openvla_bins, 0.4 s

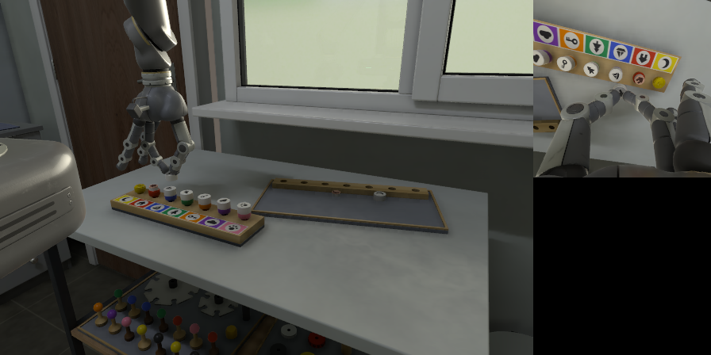R -224 -31 812, 3 94 35, -94 -9 33, 4, tips 0 -16 176, 30 107 171, 0 11 178, -30 95 176. Base. Camera 351, -2 -94 -35

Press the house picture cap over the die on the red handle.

99 137 128 128 128 128 0 128 128 128 128 128 128 128 128 128 128 128 128 128 128 128
